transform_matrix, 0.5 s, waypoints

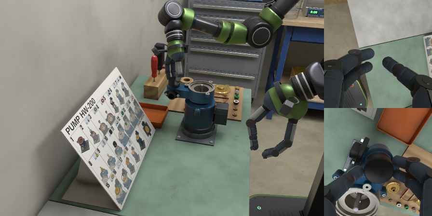R 616 -37 213, 1 -1 -100, 37 -93 1, 42, tips 0 -30 145, 12 29 146, -12 29 146. L 400 457 293, 34 25 -91, 87 -45 20, 13, tips 0 15 145, 12 -14 147, -12 -15 147. Base. Camera 590 1042 740, 5 -85 -52, -100 -7 2
right matrix: 0.928 0.372 0.008 0.616 0.372 -0.928 -0.012 -0.037 0.003 0.014 -1.000 0.213; gripper: 0.042; thumb: 0.000 -0.030 0.145; index: 0.012 0.029 0.146; middle: -0.012 0.029 0.146
left matrix: 0.358 0.870 0.338 0.400 0.856 -0.451 0.253 0.457 0.373 0.199 -0.906 0.293; gripper: 0.013; thumb: 0.000 0.015 0.145; index: 0.012 -0.014 0.147; middle: -0.012 -0.015 0.147
base: 0.000 0.000 0.000

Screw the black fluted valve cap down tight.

right matrix: 0.991 0.130 0.002 0.617 0.130 -0.991 -0.011 -0.038 0.001 0.011 -1.000 0.213; gripper: 0.023; thumb: 0.000 -0.018 0.142; index: 0.012 0.019 0.145; middle: -0.012 0.019 0.145
left matrix: 0.362 0.869 0.337 0.399 0.855 -0.454 0.250 0.456 0.370 0.198 -0.907 0.293; gripper: 0.012; thumb: 0.000 0.015 0.144; middle: -0.012 -0.016 0.147
base: 0.000 0.001 0.000
